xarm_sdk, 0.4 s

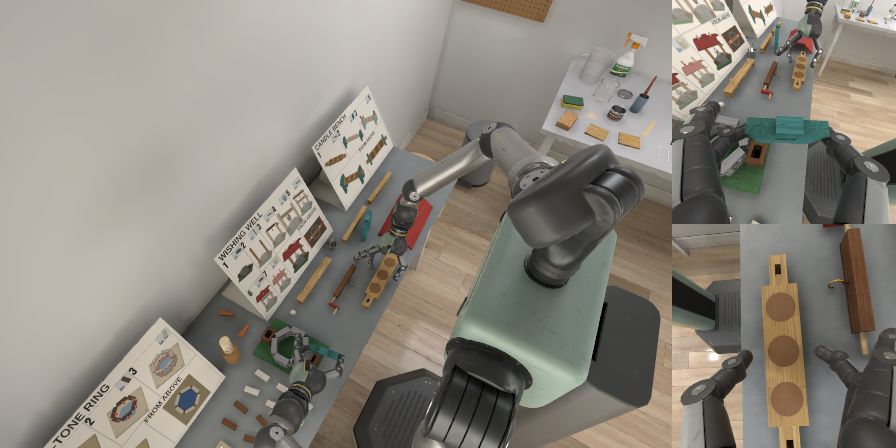R 384 -265 34, -1 50 -87, 100 1 -1, 72, tips 0 -46 145, 23 102 130, 0 44 146, -23 102 130. L 395 123 157, 11 -86 -50, -99 -16 6, 75, tips 0 50 145, 23 -78 145, 0 -42 143, -23 -78 145. Base. Camera 181 453 1295, 28 -52 -81, -87 -50 1
right.set_servo_cartesian([383.9, -264.9, 34.2, -179.4, -29.9, 90.0])
right.set_gripper_position(486)
right.move_thumb(0.0, -46.2, 144.8)
right.move_index(23.0, 101.8, 129.9)
right.move_middle(0.0, 43.7, 146.3)
right.move_ring(-23.0, 101.9, 129.9)
left.set_servo_cartesian([394.5, 123.0, 157.3, 173.6, -59.7, -75.3])
left.set_gripper_position(502)
left.move_thumb(0.0, 49.8, 144.7)
left.move_index(23.0, -77.8, 144.8)
left.move_middle(0.0, -42.4, 143.2)
left.move_ring(-23.0, -77.8, 144.8)
base.move(0.0, 0.0, 0.0)

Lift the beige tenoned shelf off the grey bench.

right.set_servo_cartesian([384.0, -263.3, 19.0, -179.6, -29.8, 90.1])
right.set_gripper_position(487)
right.move_thumb(0.0, -46.2, 145.2)
right.move_index(23.0, 103.4, 129.3)
right.move_middle(0.0, 44.0, 146.3)
right.move_ring(-23.0, 103.4, 129.3)
left.set_servo_cartesian([394.5, 123.0, 157.4, 173.6, -59.8, -75.3])
left.set_gripper_position(403)
left.move_thumb(0.0, 18.4, 139.4)
left.move_index(23.0, -78.8, 144.8)
left.move_middle(0.0, 1.5, 129.9)
left.move_ring(-23.0, -78.8, 144.8)
base.move(-0.1, 0.0, 0.0)
